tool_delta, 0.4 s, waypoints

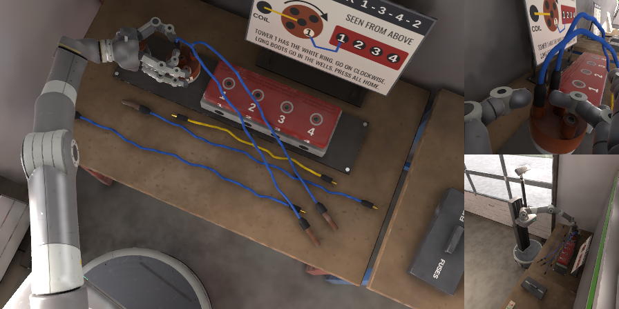R -144 1343 621, 98 16 15, 16 -2 -99, 22, tips 0 -25 158, 30 100 174, 0 20 161, -30 99 174. Base. Camera 1507, 0 97 23, 100 0 0

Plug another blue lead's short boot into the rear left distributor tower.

R503500491499503499503t500500500i500522485m500503500r500524484 B500500500
